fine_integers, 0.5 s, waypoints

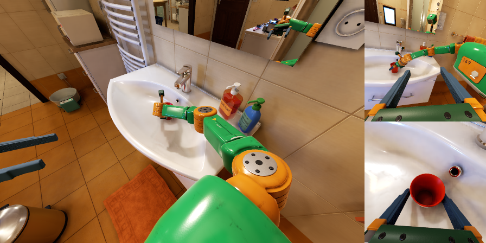R 560 -330 796, 51 -47 -72, -69 -73 -2, 80. L 397 85 1071, -25 -95 -19, -94 19 27, 80. Camera 113 -52 1304, 49 -44 -76, -67 -75 0
55961,-32971,79645,24984,-10030,10203,7959,39705,8528,107111,13068,-12691,7464,8000

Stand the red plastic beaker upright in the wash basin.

51912,-29202,87825,25025,-9972,10053,7959,39679,8487,107115,13071,-12698,7471,8000
